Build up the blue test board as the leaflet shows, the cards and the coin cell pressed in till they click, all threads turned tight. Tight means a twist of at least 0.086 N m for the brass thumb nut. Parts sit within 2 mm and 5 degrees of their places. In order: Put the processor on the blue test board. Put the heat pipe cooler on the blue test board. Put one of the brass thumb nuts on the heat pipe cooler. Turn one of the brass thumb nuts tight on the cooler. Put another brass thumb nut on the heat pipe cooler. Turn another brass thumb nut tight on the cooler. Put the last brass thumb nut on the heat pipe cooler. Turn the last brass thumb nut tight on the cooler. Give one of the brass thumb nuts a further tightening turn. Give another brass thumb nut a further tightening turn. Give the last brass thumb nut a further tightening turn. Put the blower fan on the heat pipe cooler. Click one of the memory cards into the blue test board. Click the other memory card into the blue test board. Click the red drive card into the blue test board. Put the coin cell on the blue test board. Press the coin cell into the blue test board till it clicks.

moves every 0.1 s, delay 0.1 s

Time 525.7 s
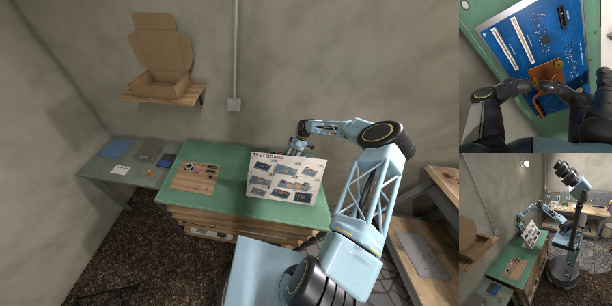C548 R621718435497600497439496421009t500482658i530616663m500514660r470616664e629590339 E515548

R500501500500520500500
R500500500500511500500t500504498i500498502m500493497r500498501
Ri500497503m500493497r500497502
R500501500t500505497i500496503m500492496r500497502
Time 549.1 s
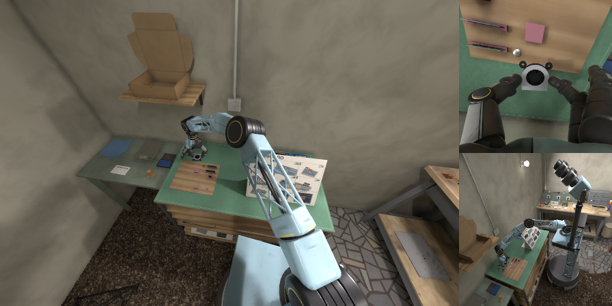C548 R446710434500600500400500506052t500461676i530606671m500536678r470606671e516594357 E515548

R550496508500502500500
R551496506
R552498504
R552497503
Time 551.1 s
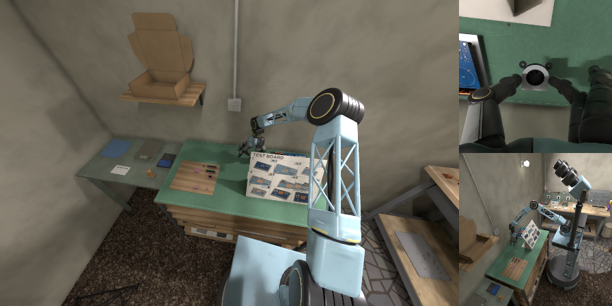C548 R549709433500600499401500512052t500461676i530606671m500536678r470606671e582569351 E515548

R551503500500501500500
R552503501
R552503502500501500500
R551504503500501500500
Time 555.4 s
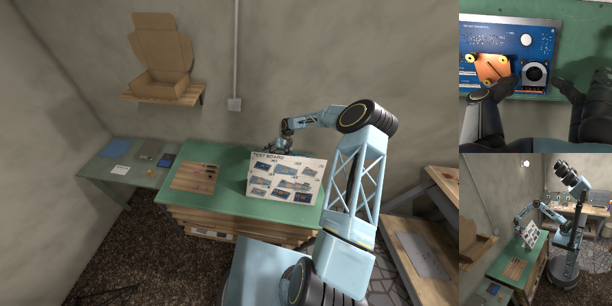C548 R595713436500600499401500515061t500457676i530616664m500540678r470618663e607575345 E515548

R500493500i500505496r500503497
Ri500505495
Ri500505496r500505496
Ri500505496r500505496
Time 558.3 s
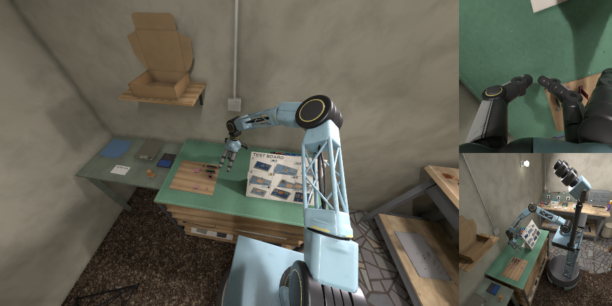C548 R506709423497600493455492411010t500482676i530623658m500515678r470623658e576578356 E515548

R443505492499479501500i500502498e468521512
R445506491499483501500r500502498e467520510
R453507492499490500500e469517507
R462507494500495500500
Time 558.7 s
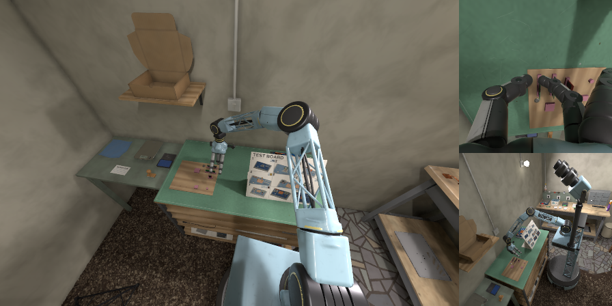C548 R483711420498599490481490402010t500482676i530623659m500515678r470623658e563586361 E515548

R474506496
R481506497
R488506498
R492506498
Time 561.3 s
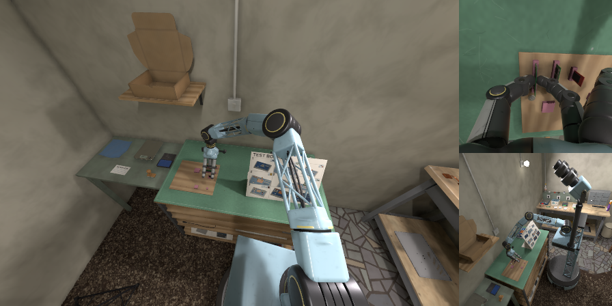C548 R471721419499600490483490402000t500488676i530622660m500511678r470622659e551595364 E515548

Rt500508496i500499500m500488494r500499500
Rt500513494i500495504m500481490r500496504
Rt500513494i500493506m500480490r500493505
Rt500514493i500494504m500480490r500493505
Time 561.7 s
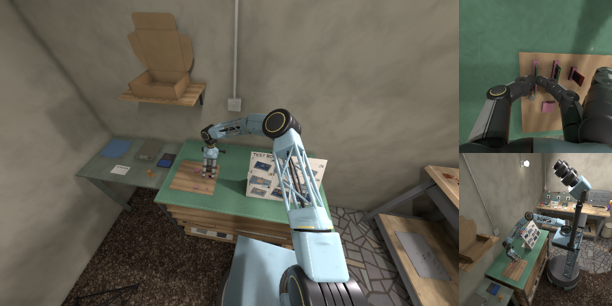C548 R471721419499600490483490402000t500490676i530616665m500509677r470617663e551595364 E515548

R500498500i500495503r500492506
R500495500t500513494i500496503r500492505
R500493499i500492505r500493504
R500491499i500494504r500497502
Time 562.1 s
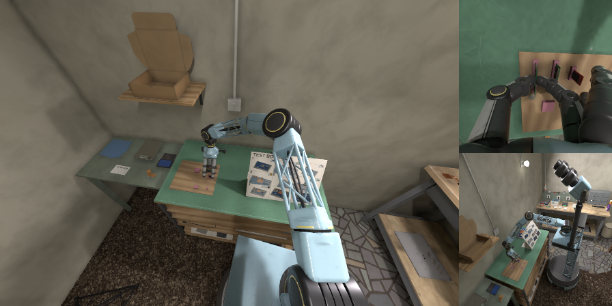C548 R471720419499600490483490402000t500490675i530610669m500509677r470607671e551594364 E515548

R500489500i500497501r500494503
R500487500i500498501r500495503
R501487500i500497501r500497502
R501490500i500495502r500497501
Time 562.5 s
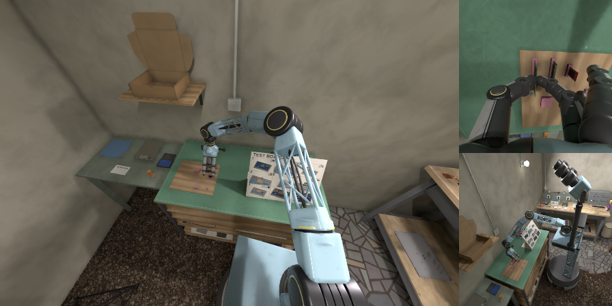C548 R471715419499600490483490402000t500490675i530603673m500509677r470602674e552591363 E515548

R500494500i500496502r500499500
Ri500495502r500499500
R500499500i500495502r500497501
hold
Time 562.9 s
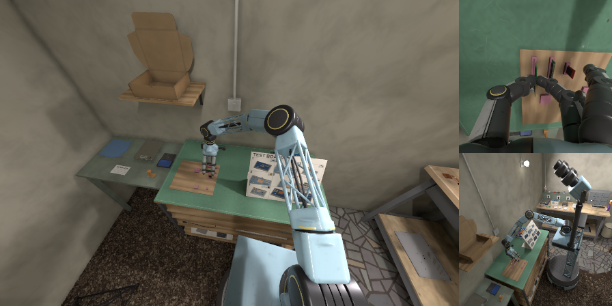C548 R471713419499600490483490402000t500490675i530598675m500509677r470600674e552590363 E515548

Rr500496502
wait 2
R501493501
R502486503
R505478509
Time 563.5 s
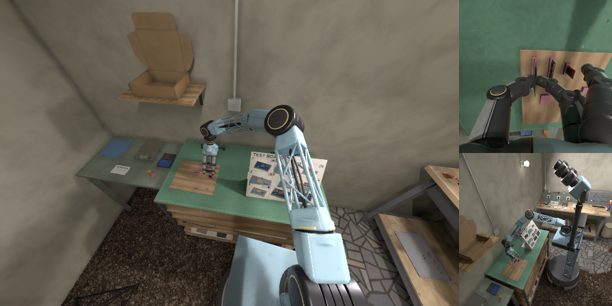C548 R471713419499600490483490402000t500490675i530595676m500509677r470595676e552590363 E515548

R509476516
R519475526
R530476532e517502501
R541479533
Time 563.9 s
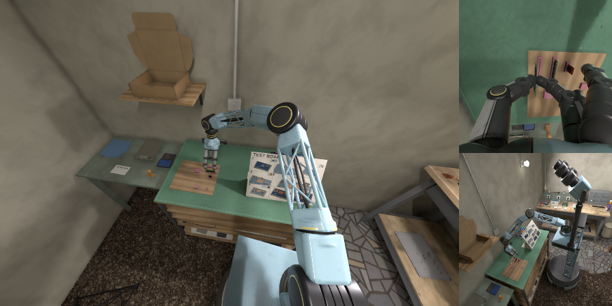C548 R475704425499600490483490402000t500490675i530595676m500509677r470595676e554587362 E515548

R548485528
R552490521
R555493516
R557495511
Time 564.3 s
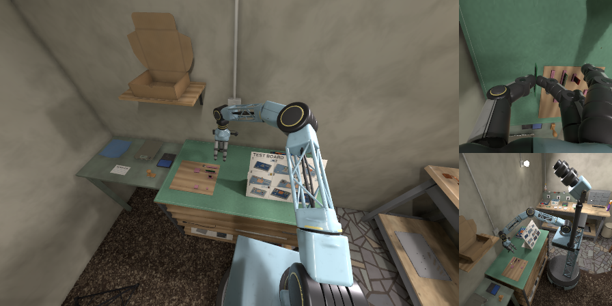C548 R493697436499599490483490402000t500490675i530595676m500509677r470595676e565587361 E515548

R557497507
R558498503e539494491
R558499501
R559501499500500500500
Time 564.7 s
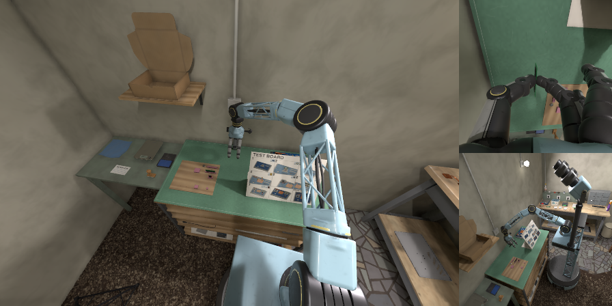C548 R516695439499600490483490402000t500490675i530595676m500509677r470595676e579584359 E515548

R558501498
R558501497
R558501497
R558502496e536498486
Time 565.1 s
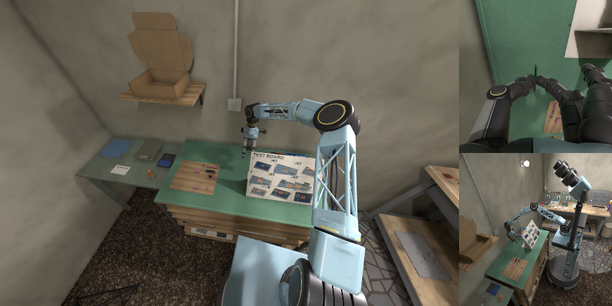C548 R540696439498600491483490402000t500490675i530595676m500509677r470595676e594581354 E515548

R558503495
R558504494500499500500
R558504495
R558504495
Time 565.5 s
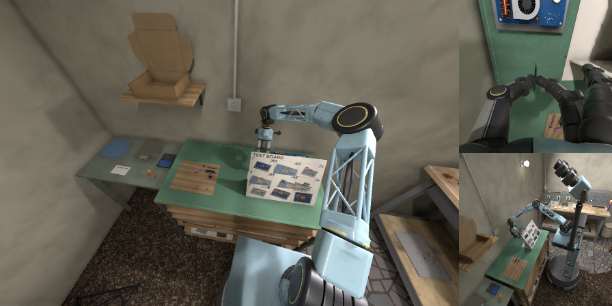C548 R563697436498600491484490402000t500490675i530595676m500509677r470595676e607580348 E515548

R558505495
R557506495
R557506495e529508485
R558506496e528509485
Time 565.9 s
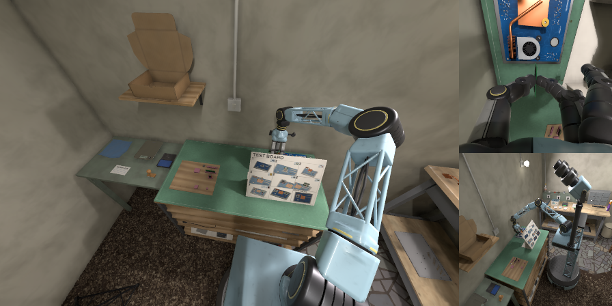C548 R586699434498600491484490402000t500490675i530595676m500509677r470595676e619581342 E515548

R558507496
R557508496
R556510495
R557511496501500500500
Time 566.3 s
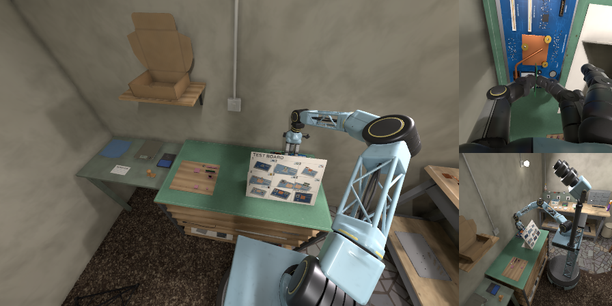C548 R609702432498600490484490402000t500490675i530595676m500509677r470595676e629584336 E515548

R555511497
R547512497
R536512498
R525511499e510514497
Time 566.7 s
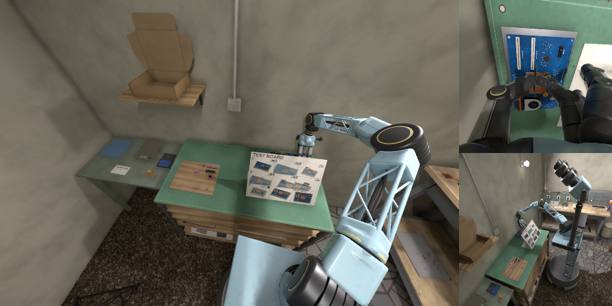C548 R631707431498600491485491402000t500490675i530595676m500509677r470595676e637590332 E515548

R517510500e507512498
R511510499
R506508500
hold
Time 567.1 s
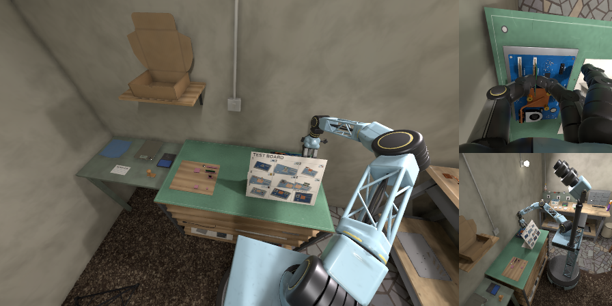C548 R639711430498600491485491402000t500490675i530595676m500509677r470595676e639594331 E515548

R500502500
hold
hold
R500500500500499500500
hold
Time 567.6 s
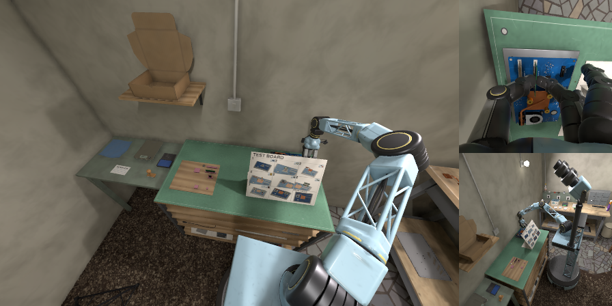C548 R639712430498600491485491402000t500490675i530595676m500509677r470595676e640595332 E515548

hold
R499502499
R499504499
R499505499500500499500
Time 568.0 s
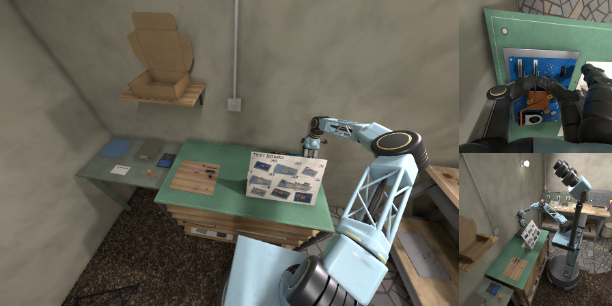C548 R639712430498600491485491401000t500490675i530595676m500509677r470595676e640595332 E515548

R500505500
R499504500
R500503500
R500503500
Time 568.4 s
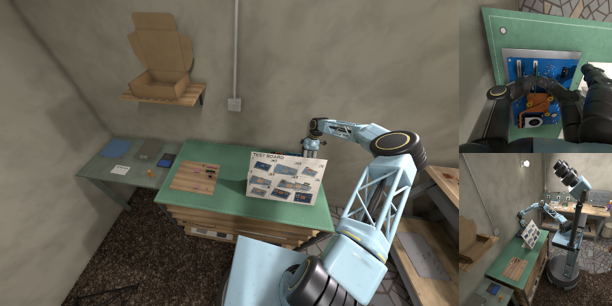C548 R639714430499600491485491402000t500490675i530595676m500509677r470595676e640596332 E515548

R500504500
R500506500
R500508500
R500510500
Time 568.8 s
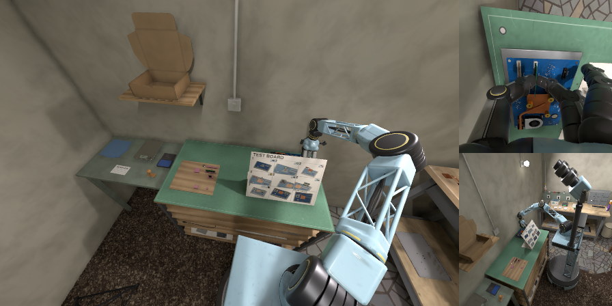C548 R639715430499600491485491401000t500490675i530595676m500509677r470595676e639596333 E515548

R500512500
R500512499
hold
hold
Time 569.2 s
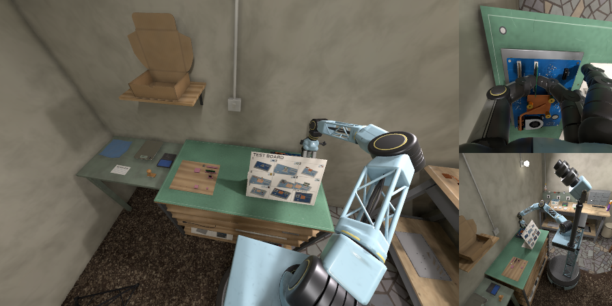C548 R639716431499600491485491401000t500491675i530595676m500510677r470595676e640597333 E515548

R500510499
R500507499
R500503499
R500500499
R500498499
R500497499
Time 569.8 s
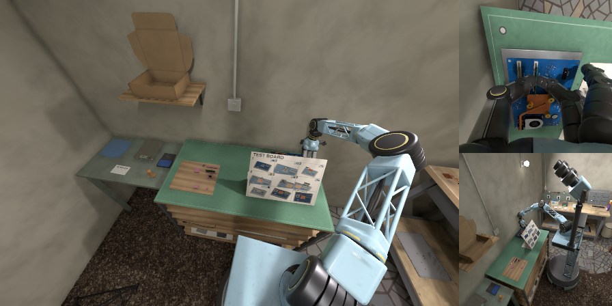C548 R639715430499600491485491401000t500490675i530595676m500509677r470595676e639596333 E515548

R500496500
R500496500
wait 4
R500498500t500507497m500490496
R500499500t500499500m500499500
Rm500501500
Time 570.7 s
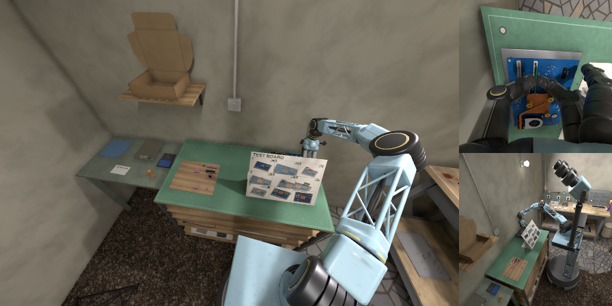C548 R639715430499600491485491401000t500490675i530595676m500509678r470595676e639596332 E515548

Rt500499500
R500498499t500499500m500500499
R500497499t500499500m500500499
R500495500t500497499m500503499
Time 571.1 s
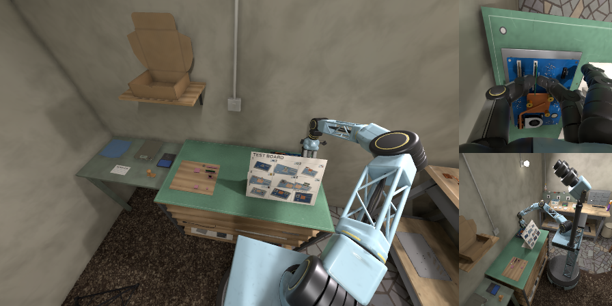C548 R639714430499600491485491401000t500488676i530595676m500511678r470595676e639596332 E515548

R500494500t500497500
R500490500t500497500i500504498m500502500r500504498
R500488499i500515492m500501501r500516491
R500488500t500498500i500520488r500520488
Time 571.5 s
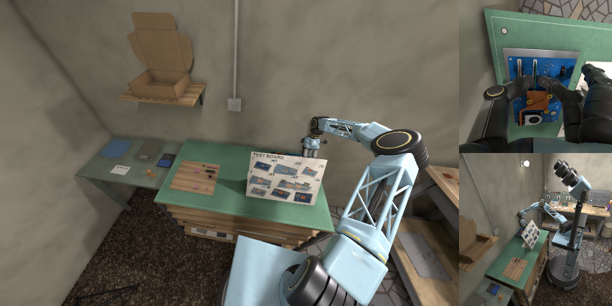C548 R639711430499600491485491401006t500485676i530597675m500514677r470597675e639594332 E515548

R500491500i500519488r500519487
Ri500515489r500514489
R500498500r500510492
Ri500506495
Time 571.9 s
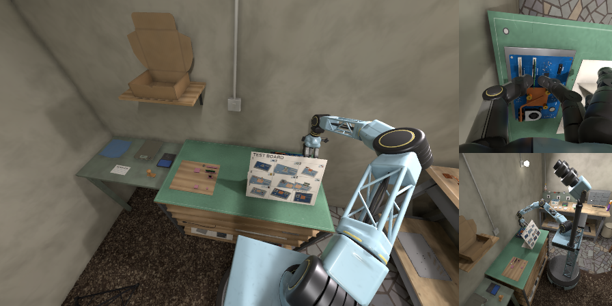C548 R639708430499600491485491401008t500484676i530620661m500514678r470620661e639592331 E515548

hold
Rr500501499
R497500500500502500500t500499500m500501500
R491499500500506500500
R482497499500512500500
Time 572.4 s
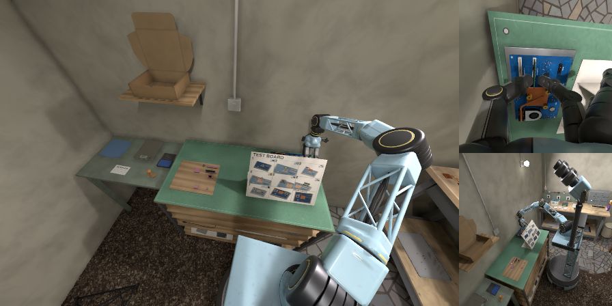C548 R639708430499600491484491402008t500483676i530624657m500514678r470624657e639592331 E515548

R474497499500517500500
R464497498500524500500e490487504
R454498499500531500500e486484505
R447498498499536500500
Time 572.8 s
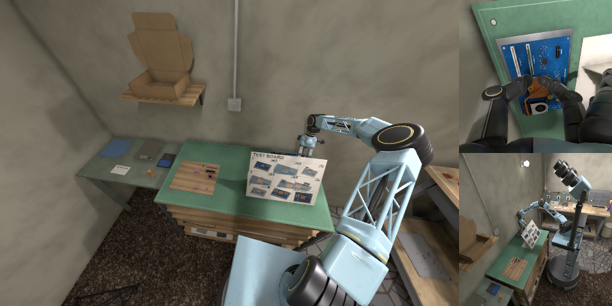C548 R629707430497600492462492408009t500483676i530624657m500515678r470624657e636587332 E515548

R444497499499538501500
R443497499499538501500
R444498499500538501500
R444499499500538500500
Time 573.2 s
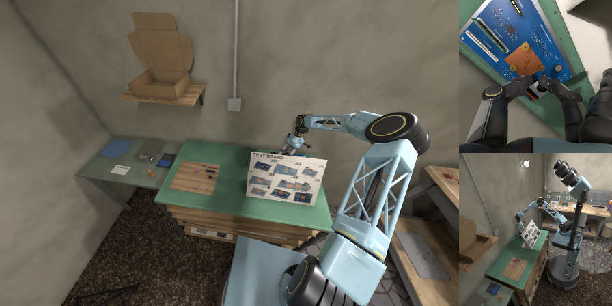C548 R607707430493600494421491439009t500483676i530624657m500515678r470624657e626579335 E515548

R444499500500538500500
R445499501499538501500
R445499501500539501500
R445499501500539500500e459482509
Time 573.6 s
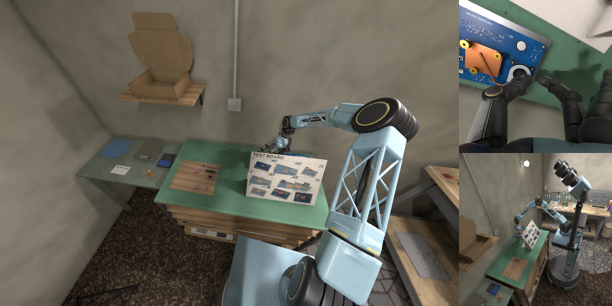C548 R584706430491600499401491488009t500483676i530624657m500515678r470624657e612570340 E515548

R444498501500539500500e455483509
R445499501500539500500
R445500501500539501500
R444500501500538500500
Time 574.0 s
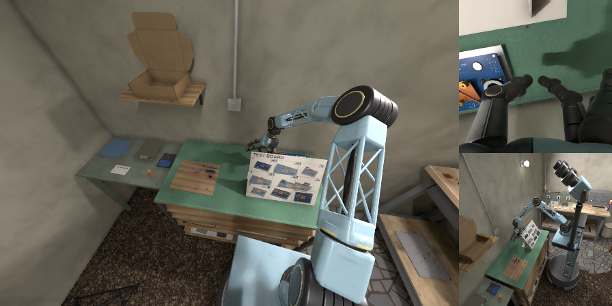C548 R562706431492600504410491542009t500483676i530624657m500515678r470624657e593563344 E515548

R446500501500537500500
R446499502500536500500
R446500501500536500500
R445501501500535500500
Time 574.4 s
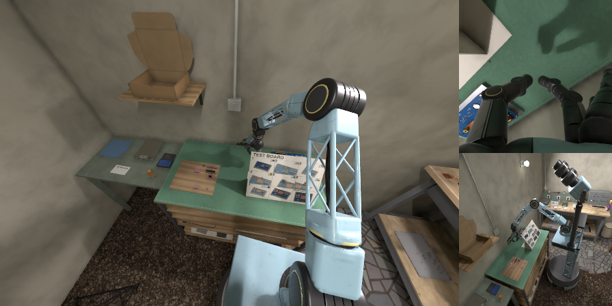C548 R541706432494600508443491582009t500483676i530624657m500515678r470624657e571558347 E515548

R444501500500535499500
R443500499500533499500
R441501497501530499500
R441502495501525500500
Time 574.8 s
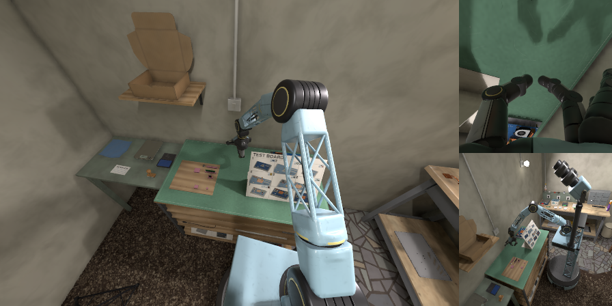C548 R518706432499600509488491599009t500483676i530624657m500515678r470624657e546558347 E515548

R441502492500517500500
R442502489500510500500
R443504483
R445505476
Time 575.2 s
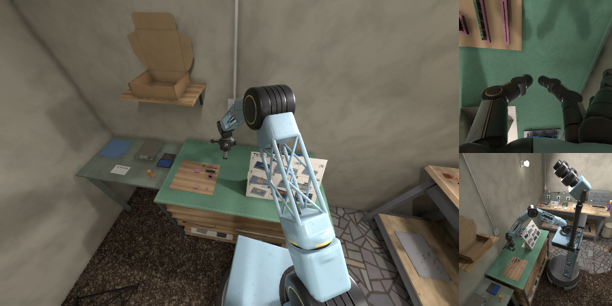C548 R494707430501600509515491598009t500483676i530624657m500515678r470624657e526561344 E515548

R450506469
R458508465500500500500
R469508466
R480508471
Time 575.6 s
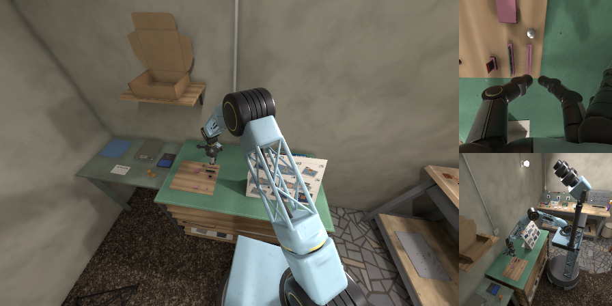C548 R474710419502600510516490598009t500483676i530624657m500515678r470624657e512561339 E515548

R489508478
R494508484500500500500
R497509490
R499507495
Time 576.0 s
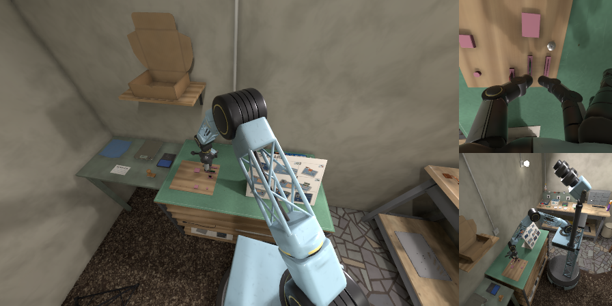C548 R468713409502600510516490598009t500483676i530624657m500515678r470624657e507560335 E515548

R500504498
hold
hold
hold
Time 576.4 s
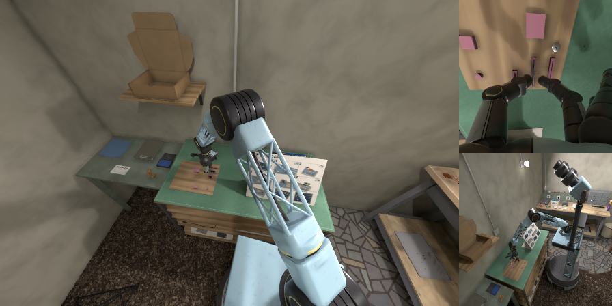C548 R467715408502600510516490598009t500483676i530624657m500515678r470624657e506560335 E515548

hold
R500502499
R500504499
R500508499
R500509499
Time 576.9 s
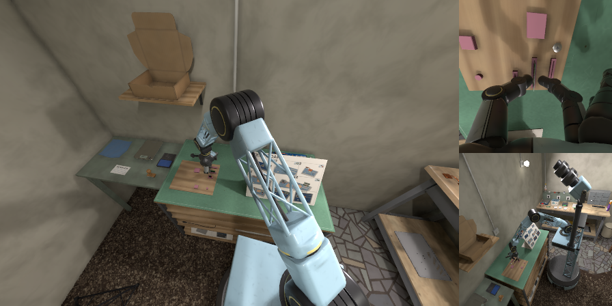C548 R467716408502600510516490598009t500483676i530624657m500515678r470624657e505561335 E515548

R500508499e500505504
R500506500e500504504
R500505500e500503503
R500504500e499503502
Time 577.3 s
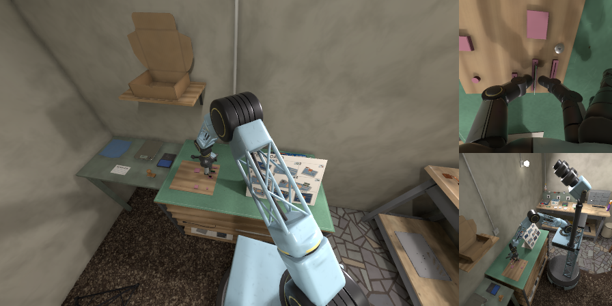C548 R467720408502600510516490598009t500483676i530624657m500515678r470624657e505563337 E515548

Re500501500
hold
Rt500501500m500498500
Rt500504500m500495500
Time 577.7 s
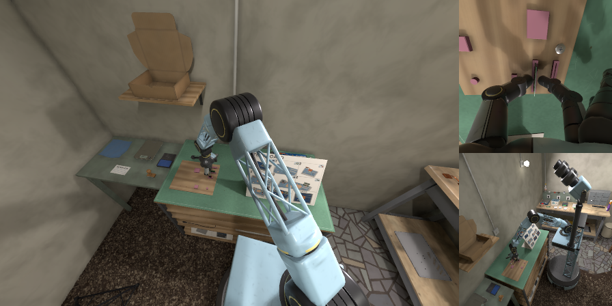C548 R467720408502600510516490598009t500483676i530624657m500515678r470624657e505564337 E515548

hold
Rt500504500m500495500
Rt500504500m500495500
Rt500504500
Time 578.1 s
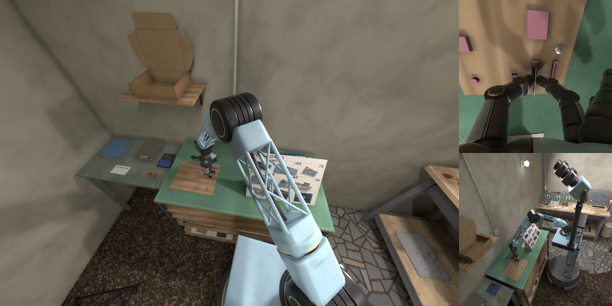C548 R467720408502600510516490598000t500487676i530624657m500510678r470624657e505564337 E515548

Rt500501499m500496498
Rt500506497i500496504m500488494r500496503
Rt500511494i500493506m500481490r500493505
Rt500513494i500493506m500480490r500492506
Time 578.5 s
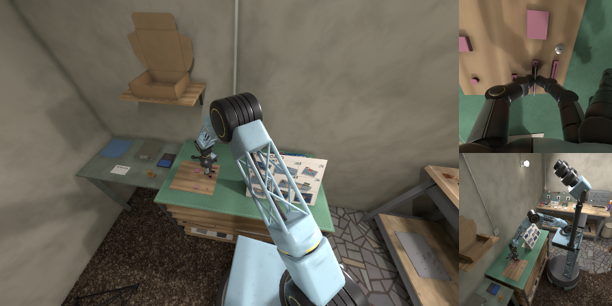C548 R467720408502600510516490598000t500488675i530623659m500508678r470622659e505564337 E515548

Ri500492506m500480490r500492506
R500498499i500492506r500493505
R500496499i500492506r500492505
R500493500i500492505r500492505
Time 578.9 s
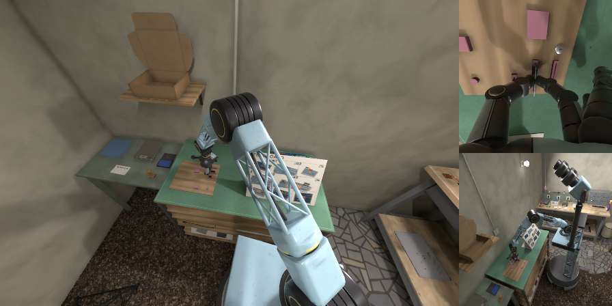C548 R467720408502600510516490598000t500489675i530613667m500507677r470612666e505564337 E515548

R500491500i500492505r500493504
R500489500i500494504r500495504
R501487499i500494503r500495503
R501487500i500496502r500494503
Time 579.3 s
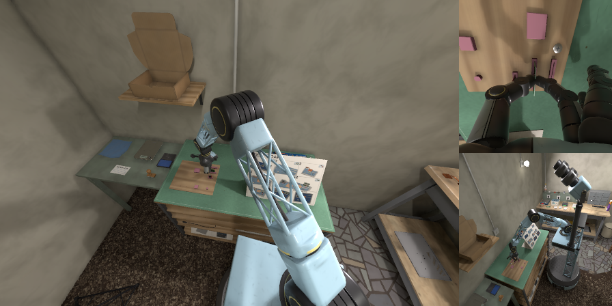C548 R467716408502599510516490598000t500489675i530604672m500507677r470605671e506561336 E515548

R500489500r500493504
R500494500i500497501
Rr500495503
Ri500497501
